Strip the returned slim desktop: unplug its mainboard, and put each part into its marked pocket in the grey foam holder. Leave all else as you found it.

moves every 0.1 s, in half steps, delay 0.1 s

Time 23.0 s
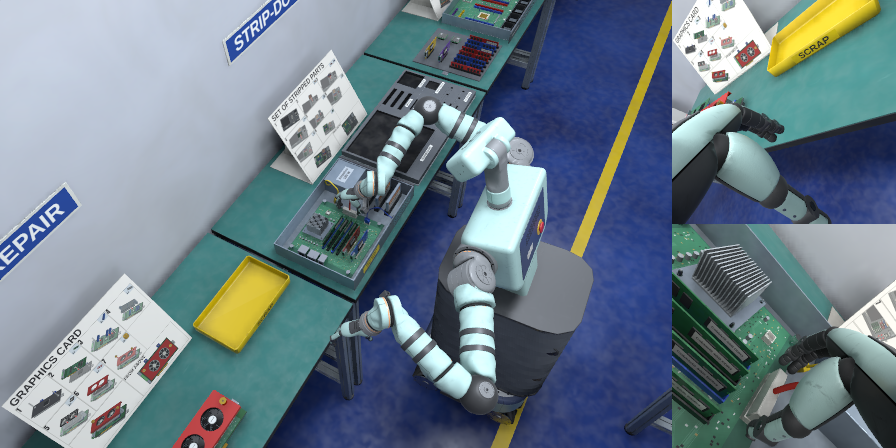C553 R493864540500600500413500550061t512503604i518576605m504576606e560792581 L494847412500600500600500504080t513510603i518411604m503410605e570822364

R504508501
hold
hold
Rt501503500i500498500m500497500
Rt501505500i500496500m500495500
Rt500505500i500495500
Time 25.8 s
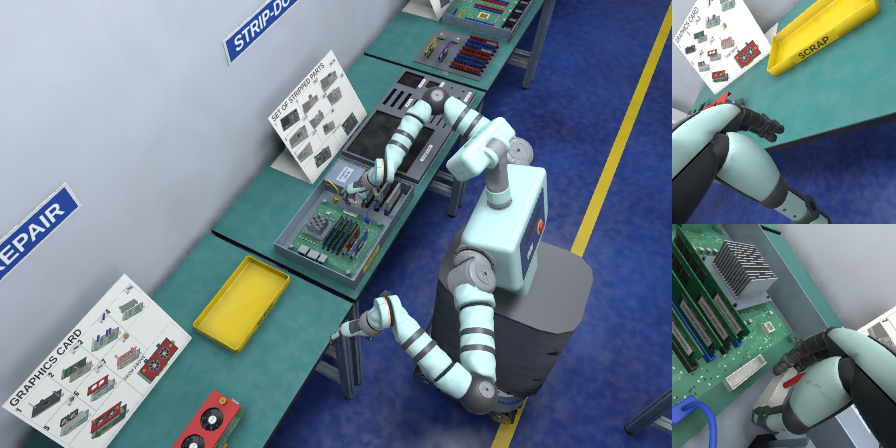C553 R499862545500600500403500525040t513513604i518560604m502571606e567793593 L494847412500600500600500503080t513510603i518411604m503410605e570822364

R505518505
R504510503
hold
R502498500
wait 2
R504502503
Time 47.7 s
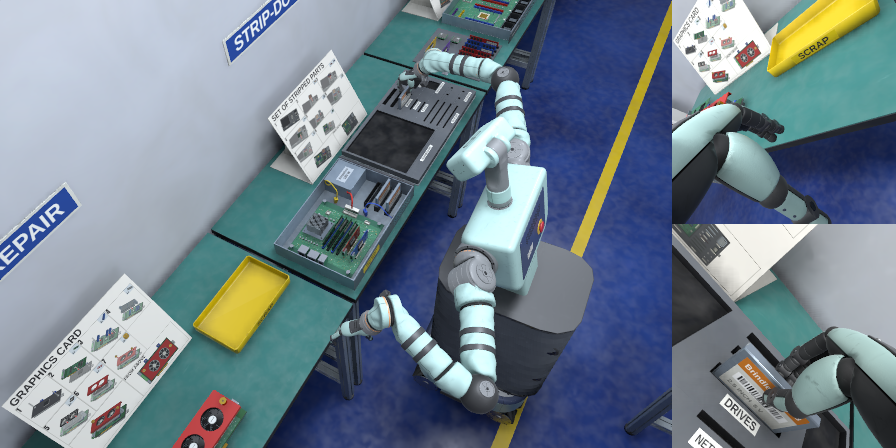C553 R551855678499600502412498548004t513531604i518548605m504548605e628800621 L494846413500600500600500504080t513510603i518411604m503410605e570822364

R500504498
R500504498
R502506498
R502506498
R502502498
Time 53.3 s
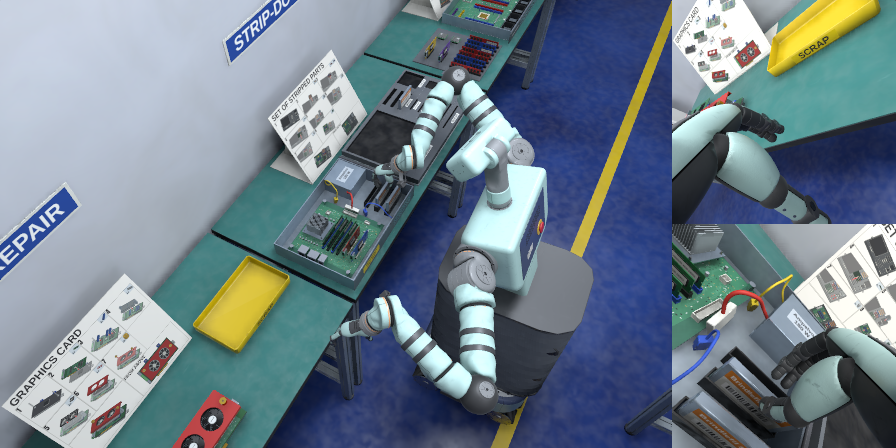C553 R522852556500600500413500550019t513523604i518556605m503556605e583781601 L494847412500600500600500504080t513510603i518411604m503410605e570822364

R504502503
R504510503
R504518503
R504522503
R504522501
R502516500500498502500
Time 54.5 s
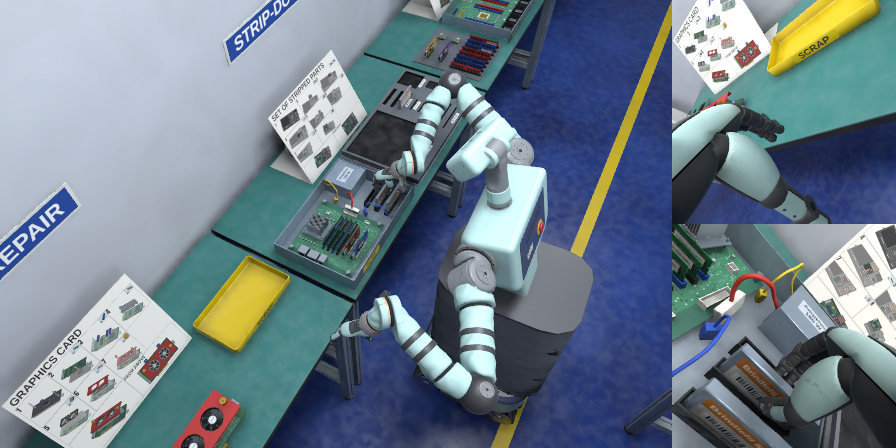C553 R523859556499600500413500549019t513524604i518555605m503555605e581785602 L494847412500600500600500504080t513510603i518411604m503410605e570822364

Rt500504500i500495500m500494500
Rt500504500i500495500m500494500
Ri500495500m500494500
Rt500504500i500497500m500499499
Rt500507498i500495498m500497498
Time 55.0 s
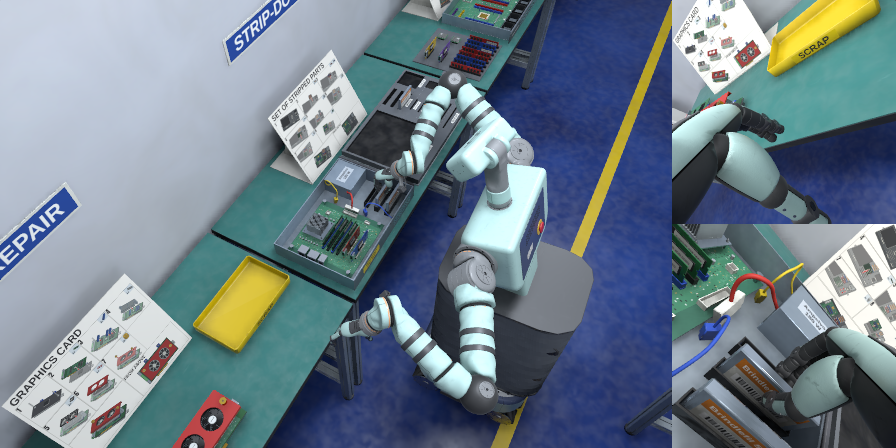C553 R522859556499600500413500549007t513528604i518548606m503548606e581785602 L494847412500600500600500504080t513510603i518411604m503410605e570822364

Rt501515494i499490495m501494496
Rt502522490i499485493m501491496
Rt502520491
Rt502520491m500491496
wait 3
R502492498
R502488498
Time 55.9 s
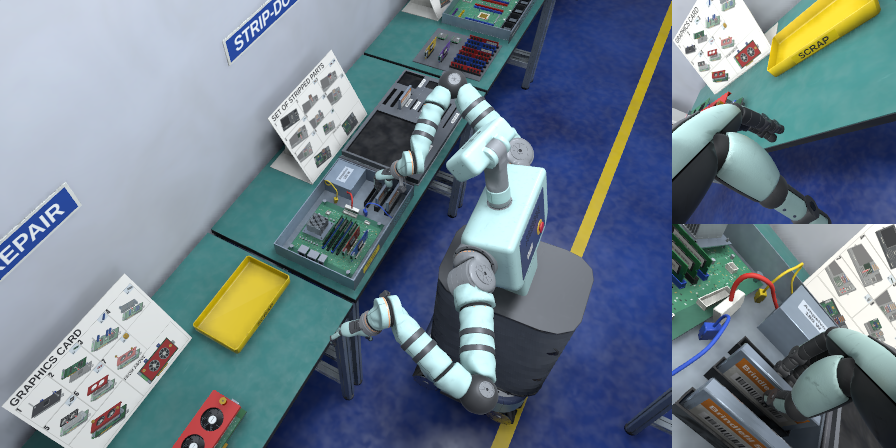C553 R523859556499600500413500549004t513530604i519547605m503547605e581785602 L494847412500600500600500504080t513510603i518411604m503410605e570822364

R504486499
R504482499
hold
hold
hold
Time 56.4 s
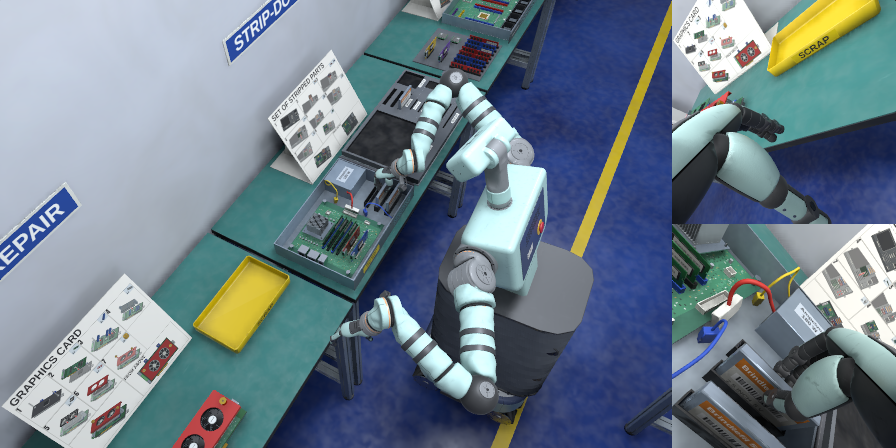C553 R523857556499600500413500549004t513530604i519547605m503547605e582784602 L494847412500600500600500504080t513510603i518411604m503410605e570822364

R502484500t502518493i497487495m500493497
R502466500t502517494i497488495
R504440501t502515494i498489495
R505418505i500490496m501494498e532456494
R506406520t502514495m501495498
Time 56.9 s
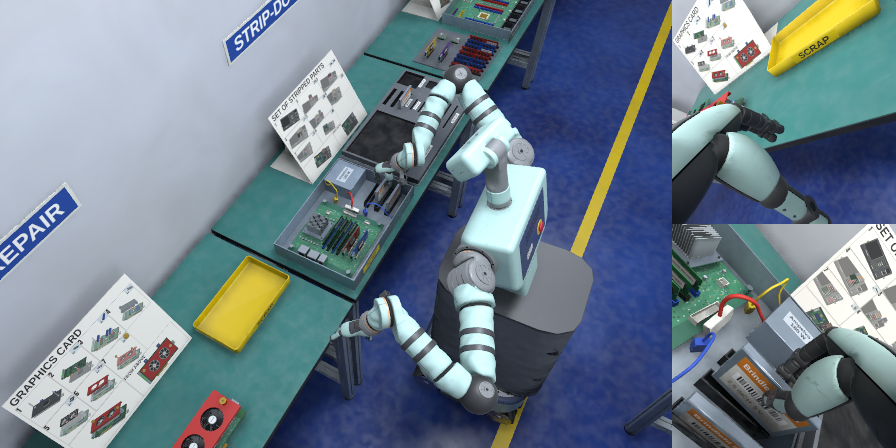C553 R523848556499600500413500549004t514530604i517547605m503546605e584780602 L494847412500600500600500504080t513510603i518411604m503410605e570822364

R508406540t501514495
R514432572i499491496
R517462595t501513495
R519484606m500496498
R521494608502502498500
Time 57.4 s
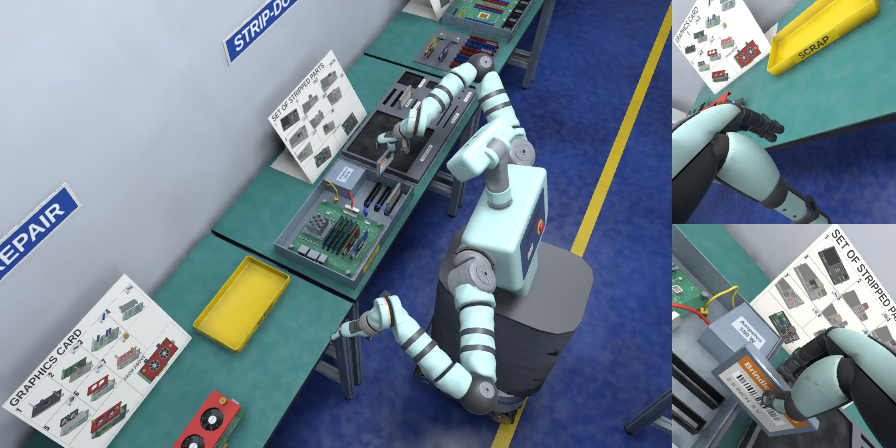C553 R525831574499600499413500549004t514530604i517547605m503546606e602775609 L494847412500600500600500503080t513510603i518411604m503410605e570822364

R521498608t500513496
R521500608
R521500608
R521500608
R521500608
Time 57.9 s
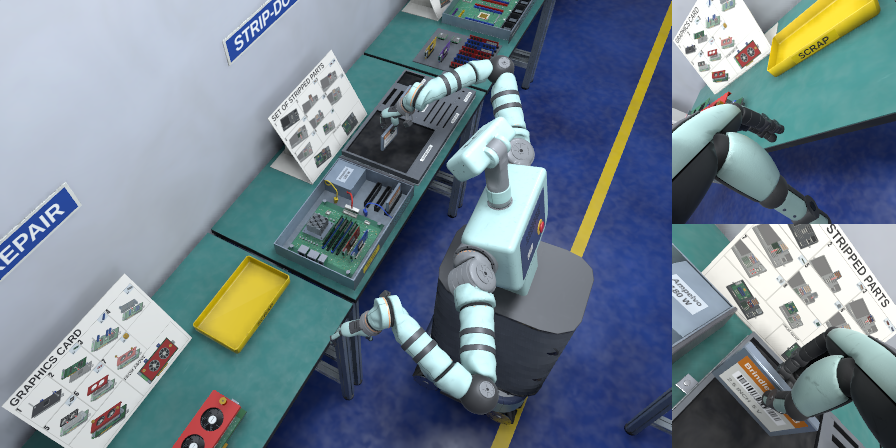C553 R530831604500600500413500550004t513530604i517547605m503546606e621784617 L494847412500600500600500504080t513510603i518411604m503410605e570822364

R521500608
R519498606500502500500
R519498606e516506501
R521500606
R521498606
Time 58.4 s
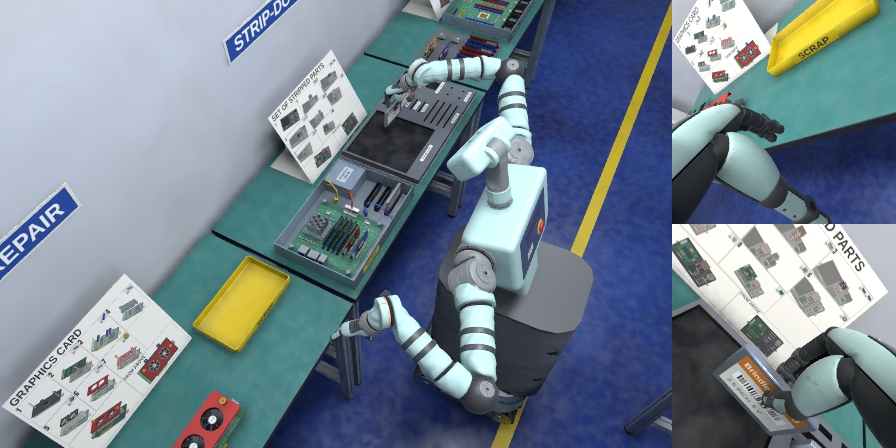C553 R535832634500600499414501550004t513530604i517547605m503546606e630789618 L494847412500600500600500504080t513510603i518411604m503410605e570822364

R519500606
R519500606
R519498608
R517500606
R517516599
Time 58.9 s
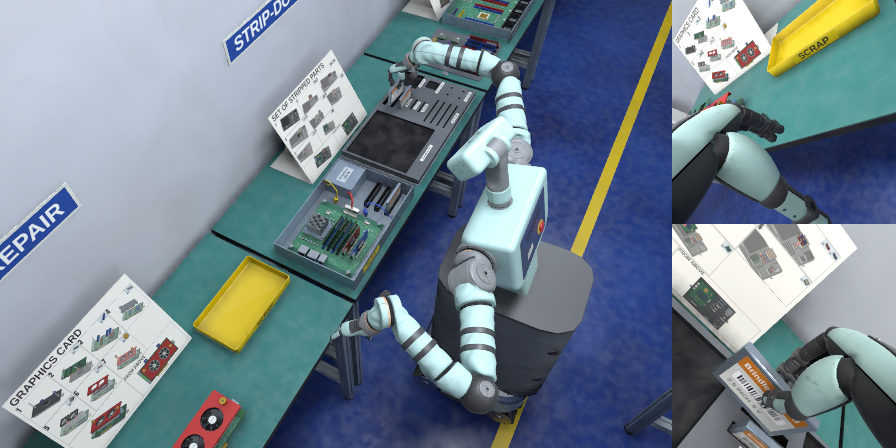C553 R540833664500600499414501550004t513530604i517547605m503546606e627792619 L494846413500600500600500503080t513510603i518411604m503410605e570822364

R516534591
R512556564e456532505
R505570536e471530504
R501556515t500513495i501492497
R502534500
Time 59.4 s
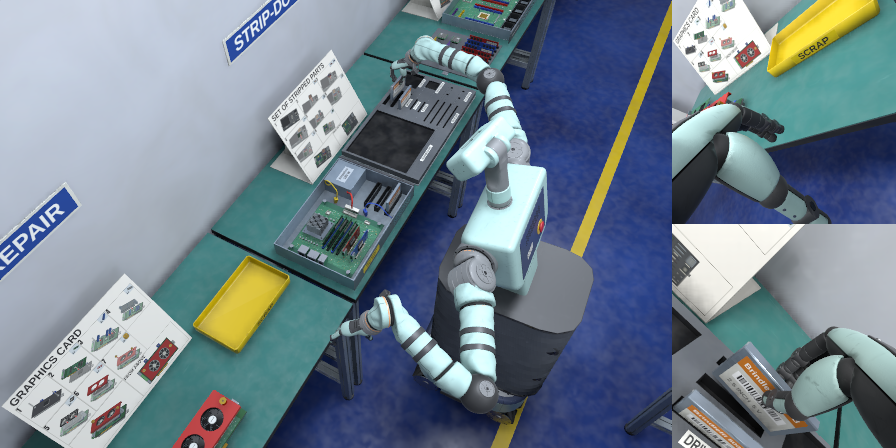C553 R543847683500600499414500550004t513530604i517547605m503546606e616800621 L494846413500600500600500504080t513510603i518411604m503410605e570822364

R501514496
R501500496
hold
hold
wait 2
R501496496
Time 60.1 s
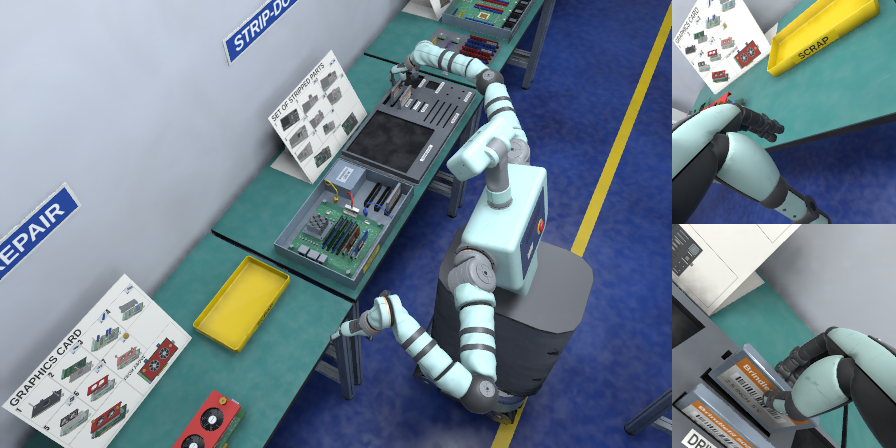C553 R543850683500600500414500550004t513530604i518547605m503547606e616802622 L494846413500600500600500504080t513510603i518411604m503410605e570822364

R501494494
hold
hold
hold
R502498498502500500500
R503502496506498501500
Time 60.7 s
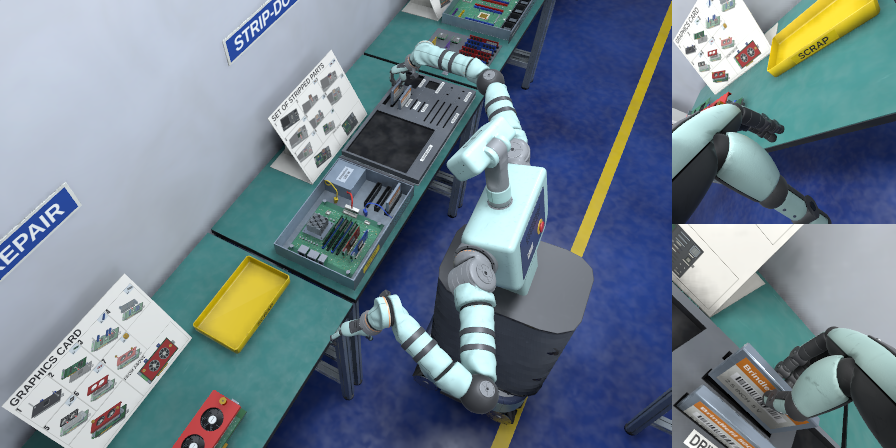C553 R543850683500600500414500551004t513530604i518547605m503547606e617801622 L494846413500600500600500504080t513510603i518411604m503410605e570822364

R503504496506498501500
R503504496504498501500
R502504498
R500506498
R500506498
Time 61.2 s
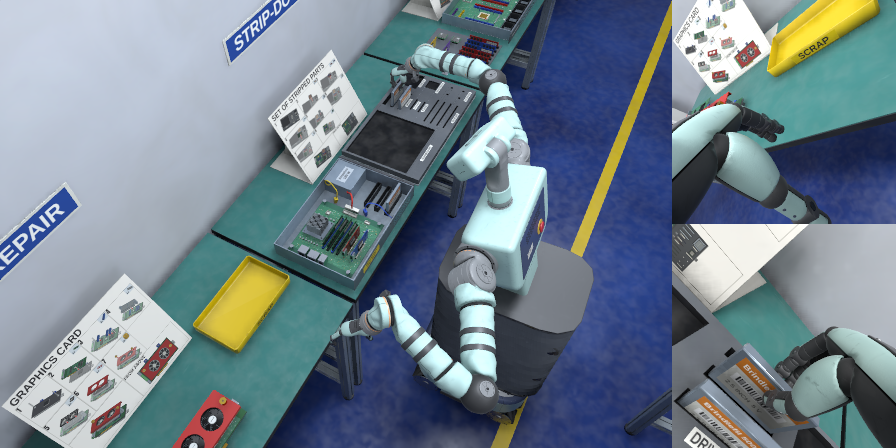C553 R543852682499600504413498549004t513530604i518547605m503547606e619802622 L494846413500600500600500504080t513510603i518411604m503410605e570822364

R502506498
R503506496
R503506496
R502506498
R500506498
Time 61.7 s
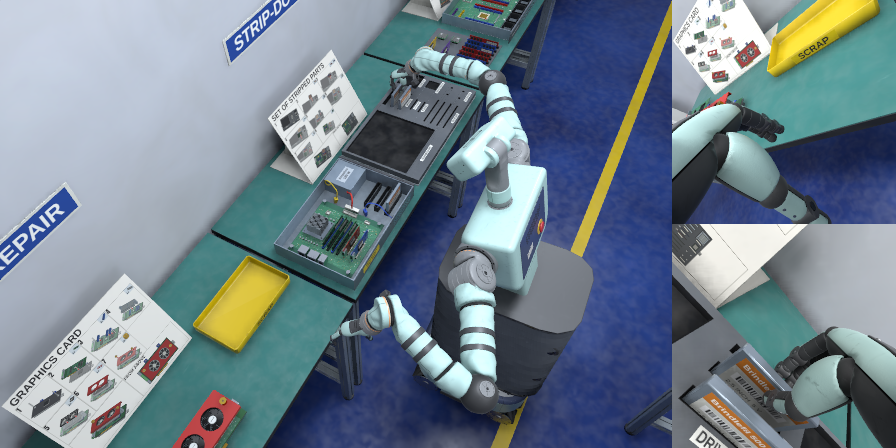C553 R543855682499600504413498549004t513530604i518547605m503547606e619803622 L494846413500600500600500504080t513510603i518411604m503410605e570822364

R500506498
R502506498
R502504498
R502504498
R502502498
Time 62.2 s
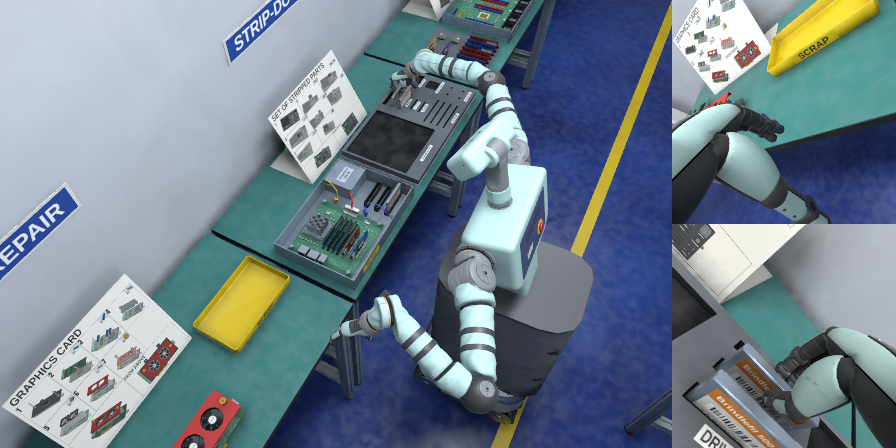C553 R543858682499600503413498549004t513530604i518547605m503547606e618804622 L494846413500600500600500504080t513510603i518411604m503410605e570822364

hold
Rm501494497
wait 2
Rt500507498i499496499m500497499
R500498498t500501500i500500501m499500500
Rt500499500i500501500m499501500
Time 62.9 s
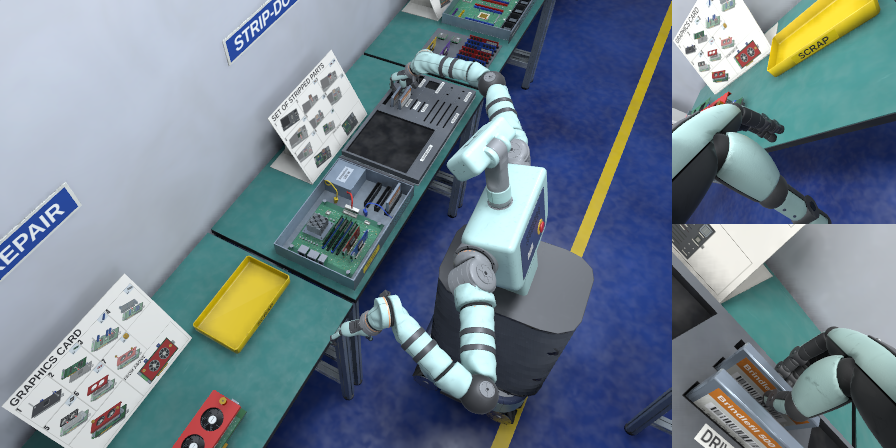C553 R543858682499600504413497549004t513530604i518547605m504547606e618804622 L494847412500600500600500504080t513510603i518411604m503410605e570822364

Rt500498500i500501500m500502500
Rt500498500i500502499m500502500
Rt500497500i500503500m500503500
Rt500496500i500505500m500506500
Rt500497500
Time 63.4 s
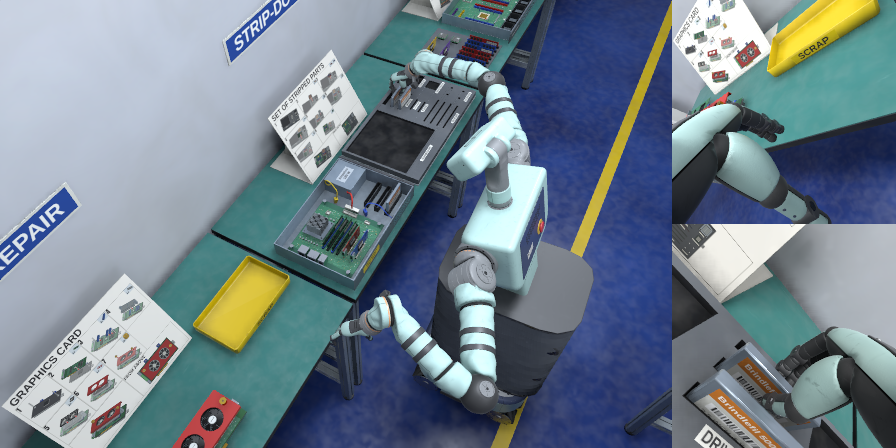C553 R543858682499600503413498549010t513527604i518550605m503550606e618804622 L494846413500600500600500504080t513510603i518411604m503410605e570822364

hold
hold
R502484498m500500499
R503468496
R501444486
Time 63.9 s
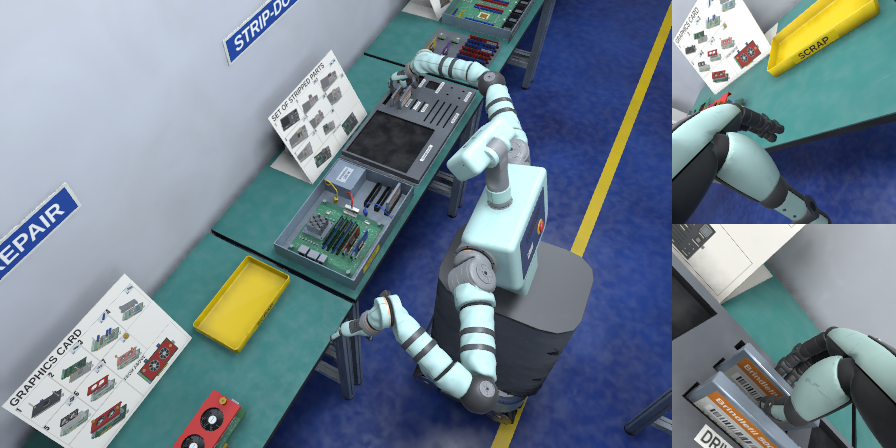C553 R543857682499600503413498549017t513524604i518554606m503555606e618804622 L494847413500600500600500504080t513510603i518411604m503410605e570822364

R496432471t500499500i500502500m500501500
R488450436
R484478407
R481492394e530472492
R482496390
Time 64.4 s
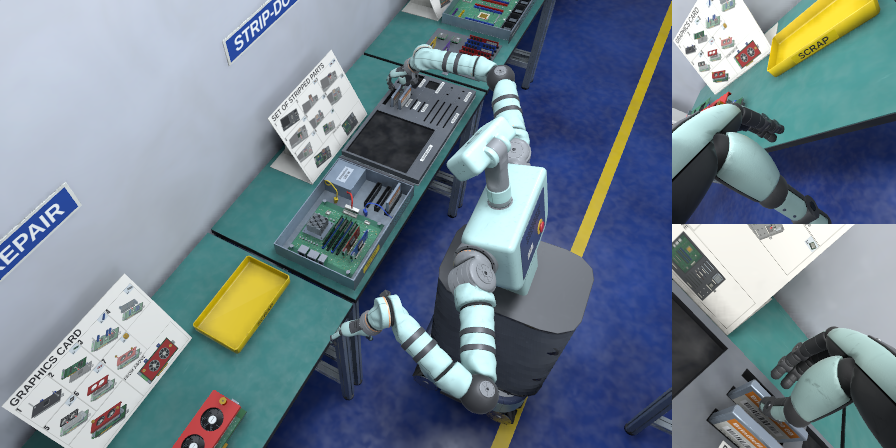C553 R541845669499600504413497549020t513523604i518556606m503556605e626797621 L494847412500600500600500504080t513510603i518411604m503410605e570822364

R482498390
R482498390496500499500
R484498391
R486500389
R486498387
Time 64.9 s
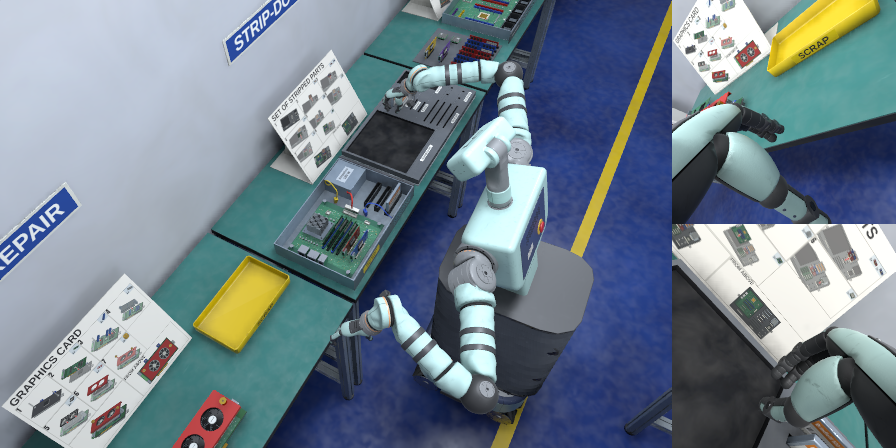C553 R535845640499600504413498550020t513523604i518556606m503556605e630792619 L494847412500600500600500504080t513510603i518411604m503410605e570822364

R488498389496500499500
R490498390e468484496
R492498388
R494496389
R496496391
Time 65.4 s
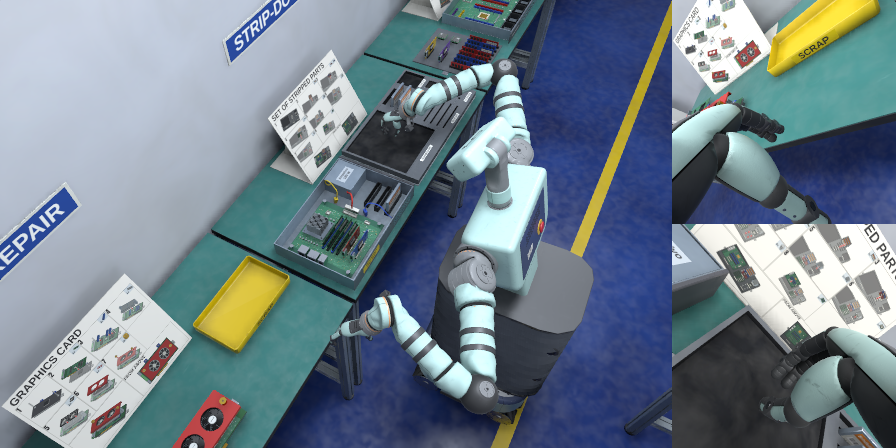C553 R532845609499600503413498550020t513523604i518556606m503556605e623789618 L494847412500600500600500504080t513510603i518411604m503410605e570822364

R496498391498500500500
R498498389496500499500
R500498390e428470473
R500498390e423466466
R502498390e419464455
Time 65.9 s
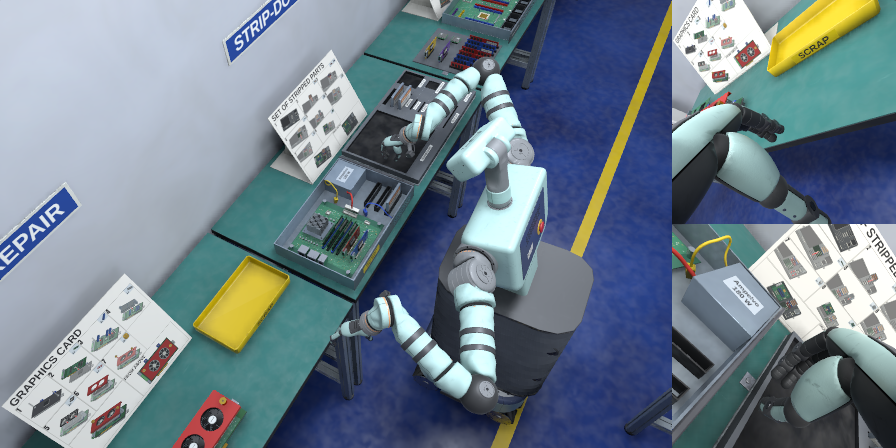C553 R531845578500600501413499550020t513523604i518556606m503556605e607783614 L494847412500600500600500504080t513510603i518411604m503410605e570822364

R503500394498500500500e421466447
R504510409e427478448
R504524429e435496458
R502528460
R502524488
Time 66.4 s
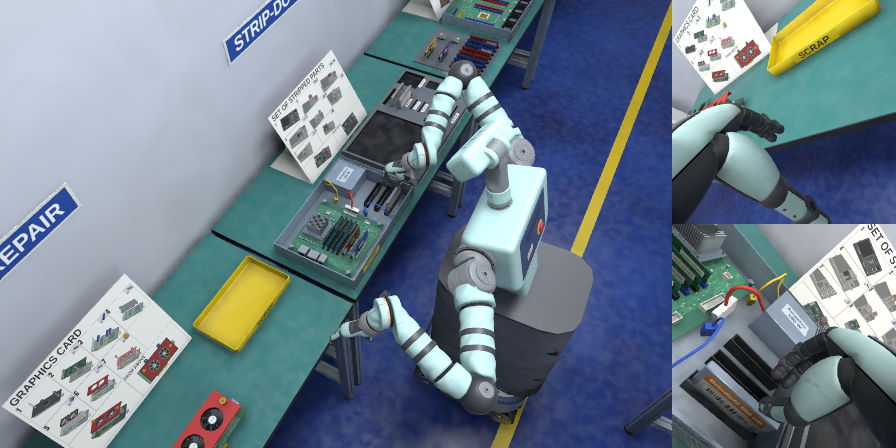C553 R531848552500600501414500550020t513523604i518556606m503556605e586776600 L494847412500600500600500504080t513510603i518411604m503410605e570822364

R504514501
hold
hold
R502498500
hold
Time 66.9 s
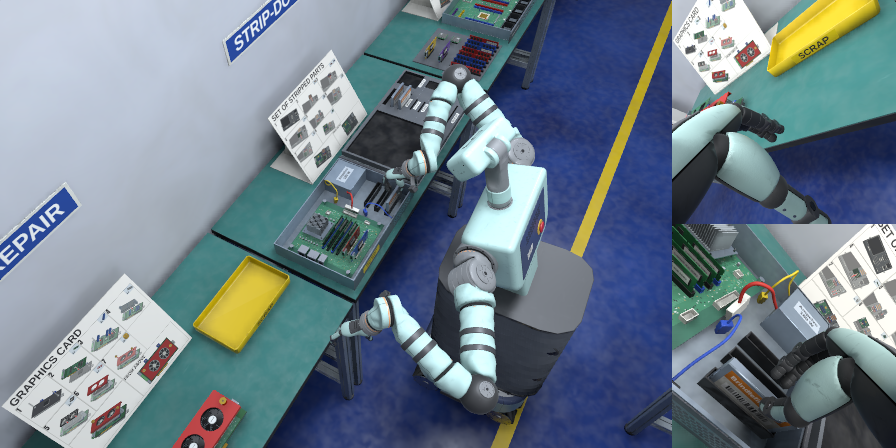C553 R531852550500600500413500550020t513523604i518556606m503556605e583777599 L494847412500600500600500504080t513510603i518411604m503410605e570822364

R503504505
R503510505498498500500
R504518503
R504522501
R502522500
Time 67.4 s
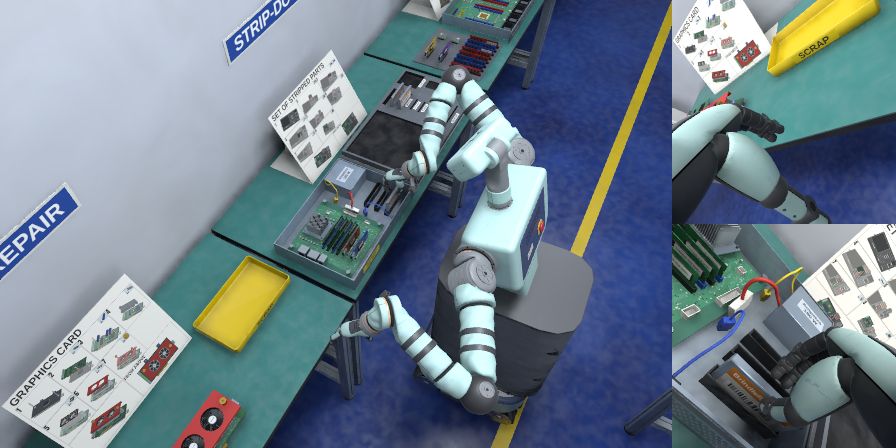C553 R531855551500600500413500549020t513523604i518556606m503556605e582780600 L494847412500600500600500504080t513510603i518411604m503410605e570822364

R502518500
hold
R504500501
hold
Rt500505500i499494500m500495500
R502498500
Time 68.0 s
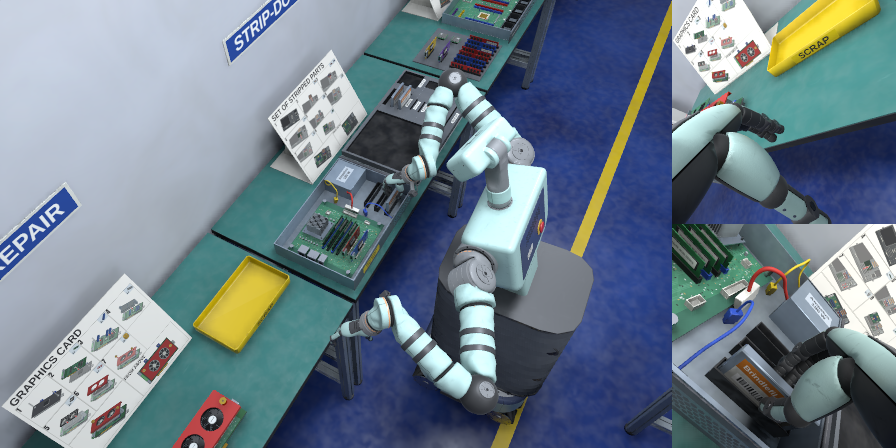C553 R531859551500600500413500549020t513523604i518556606m503556605e580782600 L494847412500600500600500504080t513510603i518411604m503410605e570822364

Ri500494500m500495500
Rt500504500i500493499m500495500
Rt500504500i500494499m500495500
Rt500504500i500497500m500495500
Rt500503499i500497499m500499499
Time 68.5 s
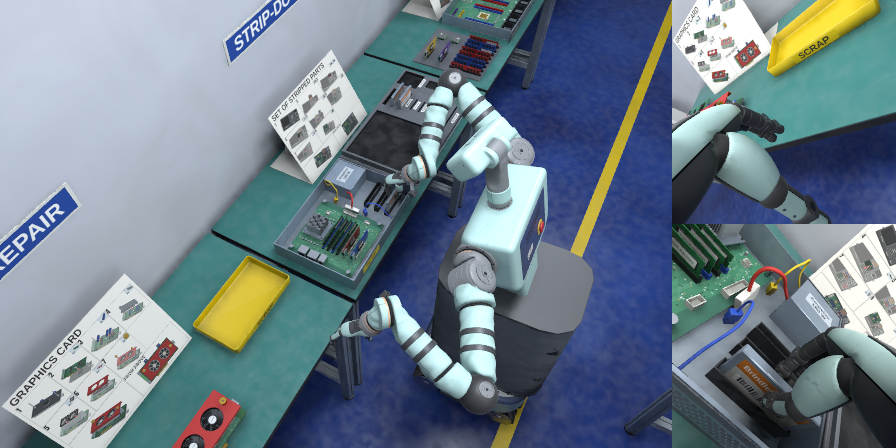C553 R531859551500600500413500549007t513529605i518548606m503549605e580782600 L494847412500600500600500504080t513510603i518411604m503410605e570822364

Rt501512496i499491497m500497498
Rt502520491i499486493m501494496
Rt503522490i499484492m501493496
Ri499484493m500492497
Rt502521491
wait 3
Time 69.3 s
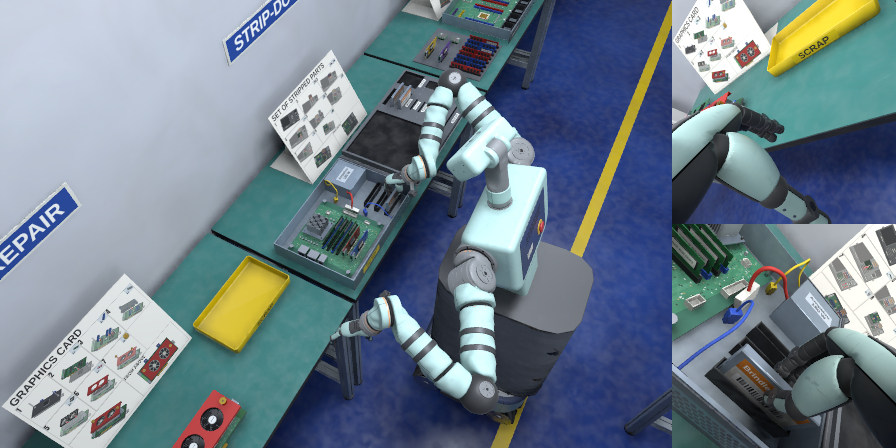C553 R531859551500600500413500549004t513530604i519547605m503547605e580782600 L494847412500600500600500504080t513510603i518411604m503410605e570822364

R504494501
R504490501
R502486500
R502484498
R504490499
hold
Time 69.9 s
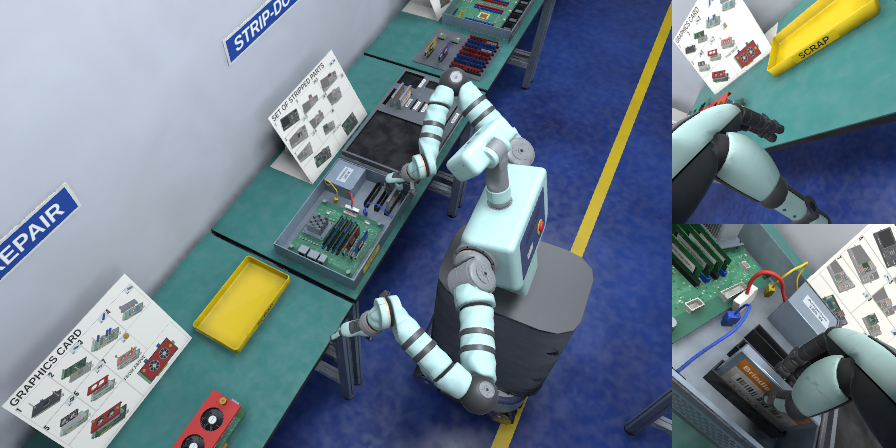C553 R531858551500600500413500549004t513530604i519547605m503547605e581781600 L494847412500600500600500504080t513510603i518411604m503410605e570822364

hold
hold
hold
R504496503
hold
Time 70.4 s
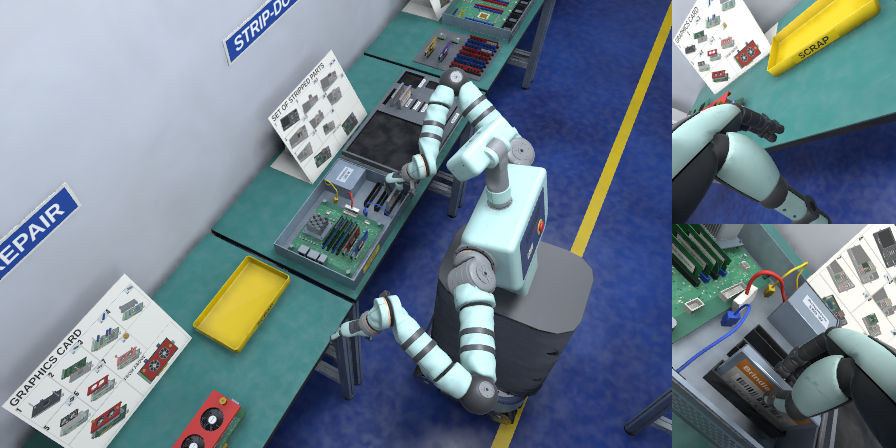C553 R531858551500600500413500549004t513530604i519547605m503547605e581781600 L494847412500600500600500504080t513510603i518411604m503410605e570822364

hold
R504496501
hold
hold
hold
R504484501t502519492i498486493m501493496
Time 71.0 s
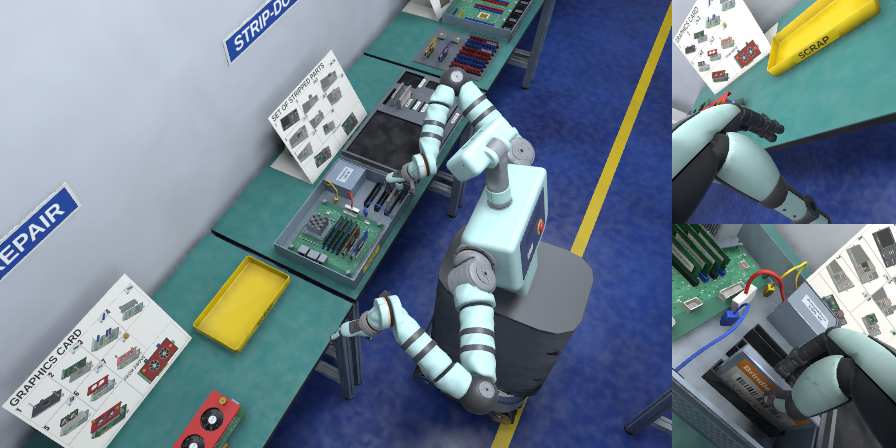C553 R531857551500600500413500549004t513530604i519547605m503547605e582781601 L494847412500600500600500504080t513510603i518411604m503410605e570822364

R504468503t502517493i498487494
R503442507t502516494i498488495m501494497
R503420515t501516495m501495498
R506418542t501515495i498489496
R506430571i498490496m500496498
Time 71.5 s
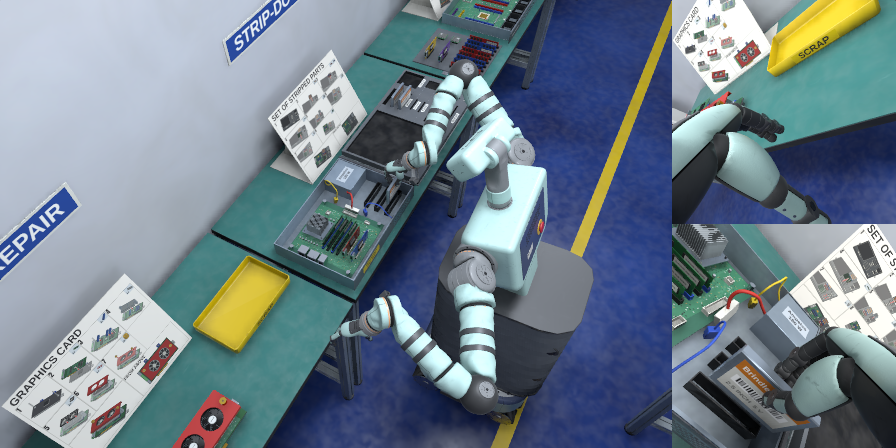C553 R531844554500600500413500549004t513529604i518546605m504547605e588775602 L494847412500600500600500504080t513510603i518411604m503410605e570822364

R505456595500502500500t502515495i499490496
R505480607t502514495i500490496
R506492609
R506496609
R506498609
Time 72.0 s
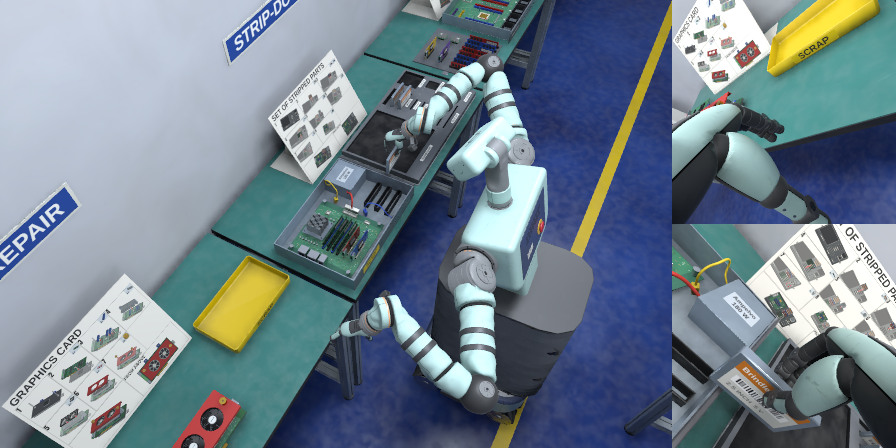C553 R532836581500600499413501550004t513530604i518546605m503547605e611780613 L494847412500600500600500503080t513510603i518411604m503410605e570822364

R506498609
R508498610
R508496610
R506496609
R505496607
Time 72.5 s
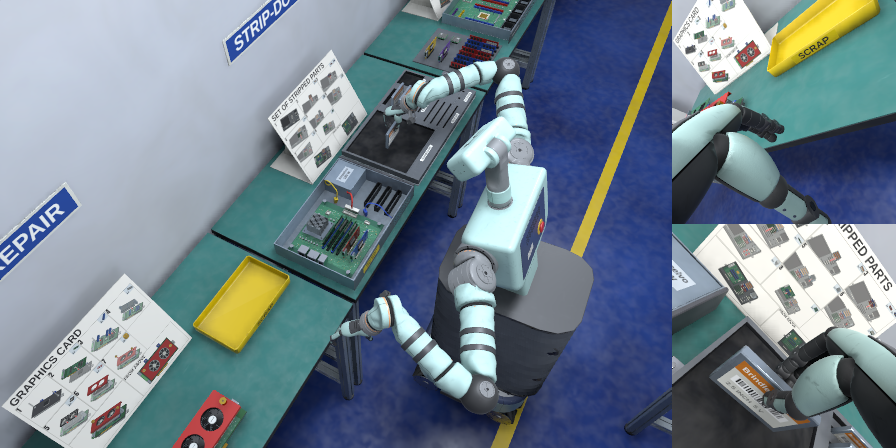C553 R533836612500600499413501550004t513530604i518546605m503547605e626788618 L494847412500600500600500503080t513510603i518411604m503410605e570822364

R507496607
R507496607e500506502
R505496607e491504502
R505496607502502500500e483506503
R505498607
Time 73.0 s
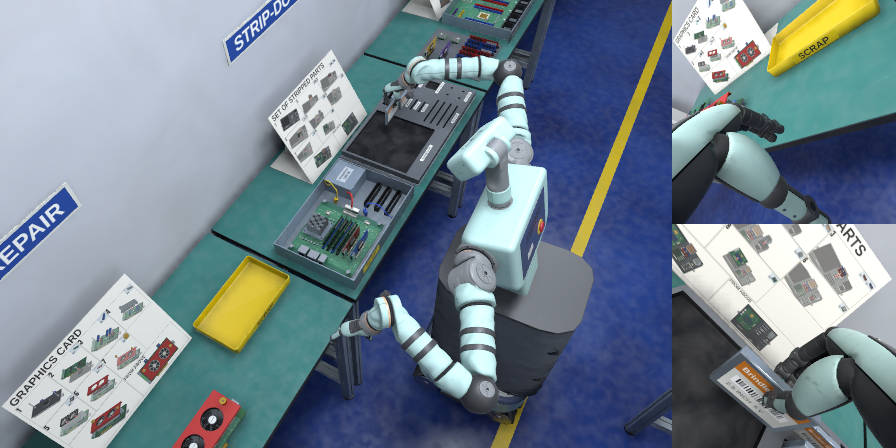C553 R534836642500600499413501550004t513530604i518546605m503547605e628790619 L494846412500600500600500504080t513510603i518411604m503410605e570822364

R505496607
R505494607
R505498607
R503506607
R500518598
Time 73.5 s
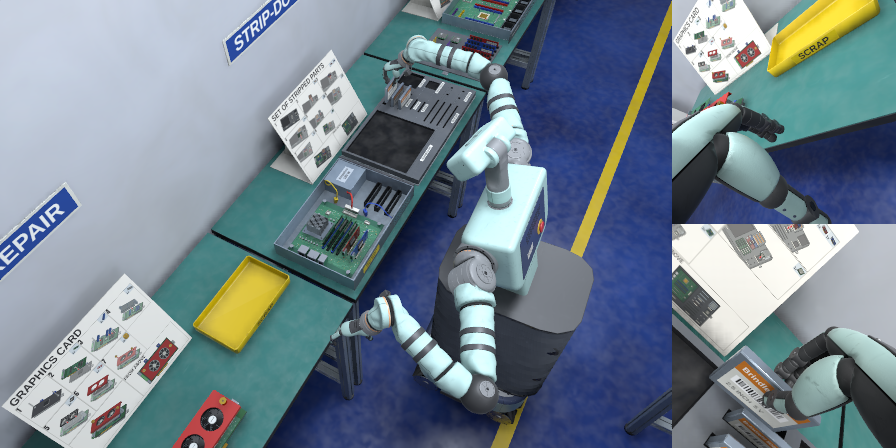C553 R536836673500600499414501550004t513530604i518546605m503547605e618795620 L494846413500600500600500504080t513510603i518411604m503410605e570822364

R500544569
R500564539
R501554516
R500534502
R501514496
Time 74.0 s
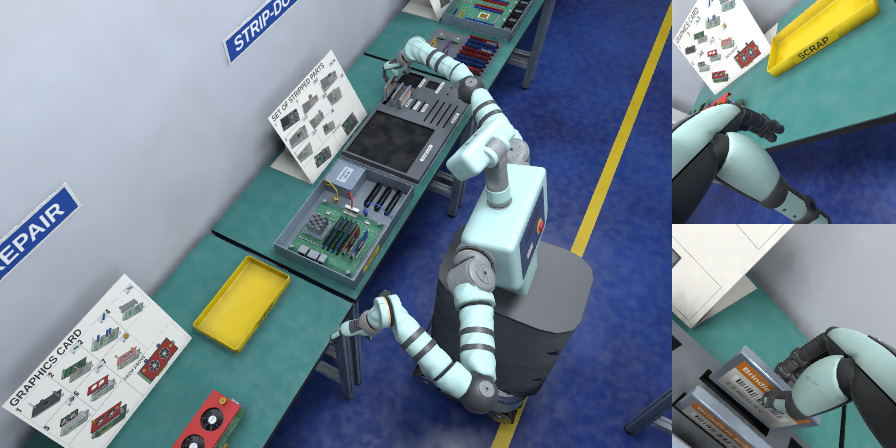C553 R536849687500600499414501550004t513530604i518546605m503547605e601807619 L494846413500600500600500503080t513510603i518411604m503410605e570822364

hold
R501498496
hold
hold
R500496498496500497500
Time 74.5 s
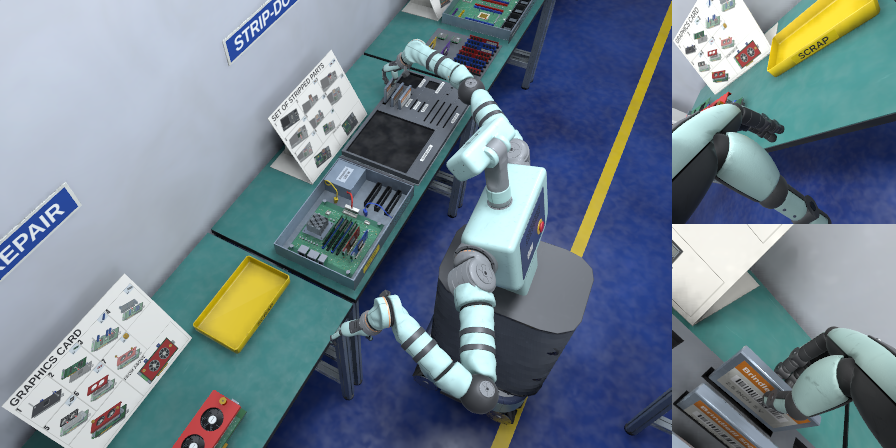C553 R536851687500600500414500551004t513530604i518546605m503547605e601808619 L494847413500600500600500504080t513510603i518411604m503410605e570822364

R501498496495500493500
R499500494495500493500
R501498494
R504498493498502498500
R506496493
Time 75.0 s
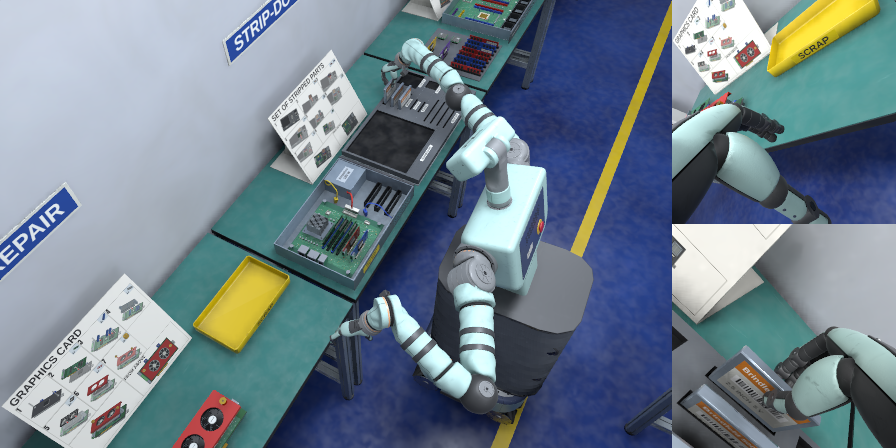C553 R536852687504600496414506551004t513530604i518546605m503547605e591810615 L494847413500600500600500504080t513510603i518411604m503410605e570822364

R506496493
R504498493498500500500e491502496
R506502493498500498500e479506494
R502504492e496504501
R503506495
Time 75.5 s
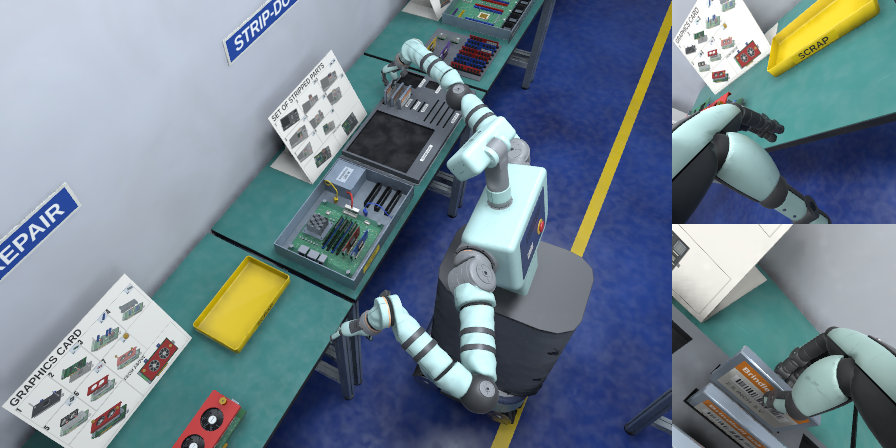C553 R536852686506600495414508551004t513530604i518546605m503547605e591810615 L494847413500600500600500504080t513510603i518411604m503410605e570822364

R505508495
R505512497498500500500
R502516498
R500500500500500500500e504500501
Re513496505
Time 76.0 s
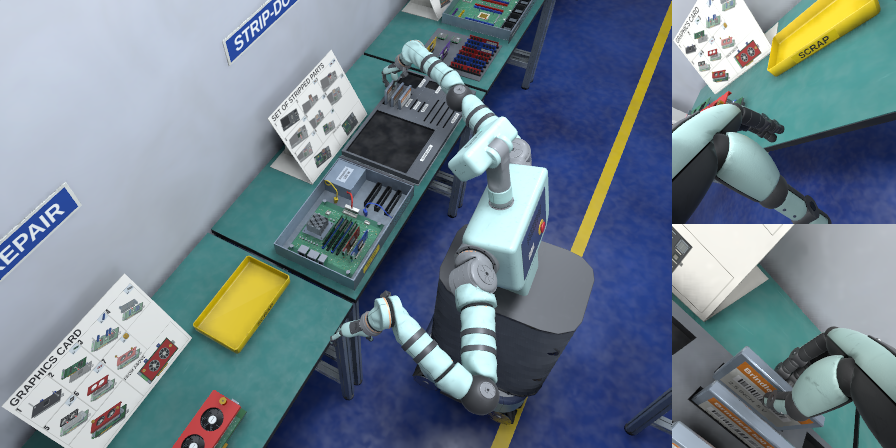C553 R536853685506600495414507551004t512529604i518546605m503547605e591811615 L494847412500600500600500503080t513510603i518411604m503410605e570821364

hold
hold
hold
R505498497
hold
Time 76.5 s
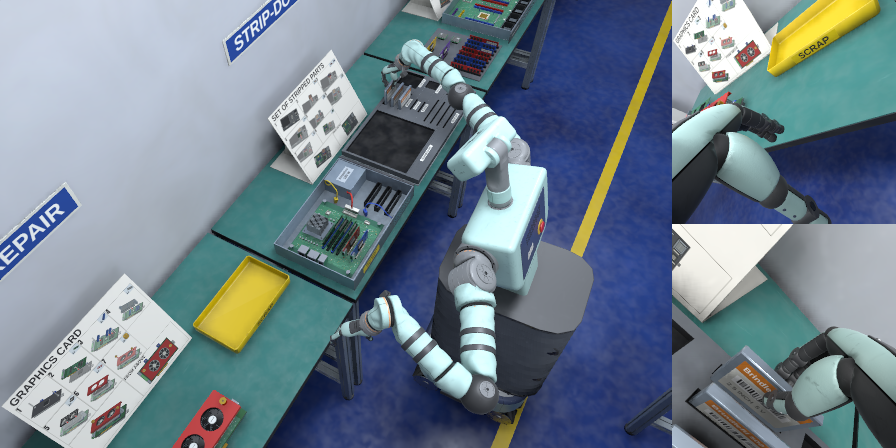C553 R536853686505600495414507551004t512529604i518546605m503547605e593810616 L494847412500600500600500504080t513510603i518411604m503410605e570822364

Re480508490
R505502497500500498500e465512483
R505504495498500498500e476506487
R503504495e491506496
R502496498500500500500e504498499
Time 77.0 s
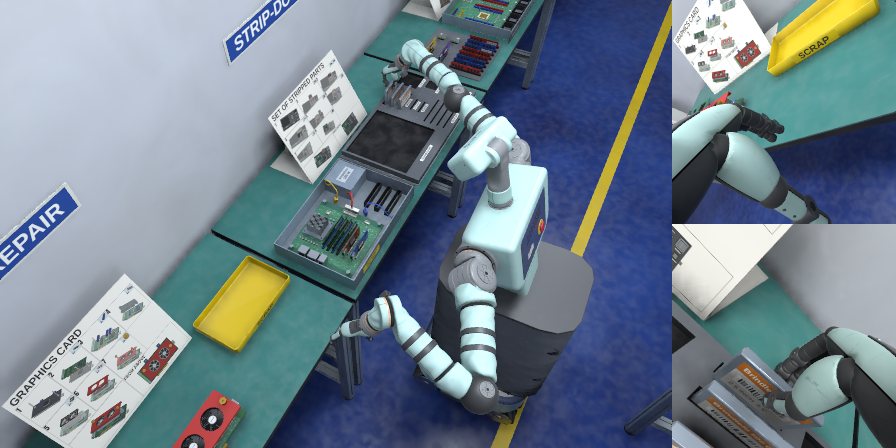C553 R536853686506600494415508551004t512529604i518546605m503547605e589811614 L494847412500600500600500503080t513510603i518411604m503410605e570821364

hold
hold
hold
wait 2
R503498496
R503500496e491504492
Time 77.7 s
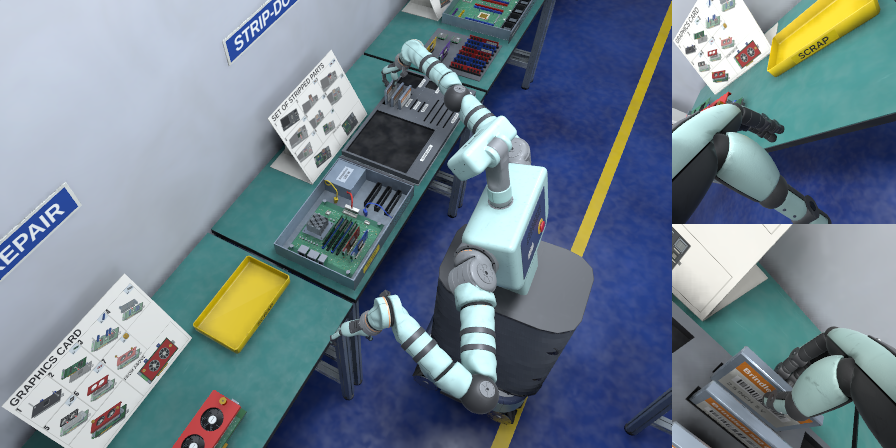C553 R536853686506600495415508551004t512529604i518546605m503547605e589811614 L494847412500600500600500504080t513510603i518411604m503410605e570821364

R503500495
R503502495t504515495i499491497
Re502504502
hold
hold
